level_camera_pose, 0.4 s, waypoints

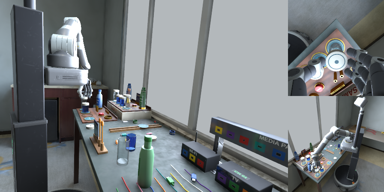R -532 279 1502, 1 100 3, 29 -3 96, 55, tips 0 -39 176, 30 35 177, 0 40 178, -30 35 178. Base. Camera 421, 1 15 99, 100 -8 0
R367570625501600503529497596055t500500500i500500500m500500500r500500500 B500500500

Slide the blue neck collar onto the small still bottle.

R367570625501600503529497596065t500495500i500508501m500504500r500507500
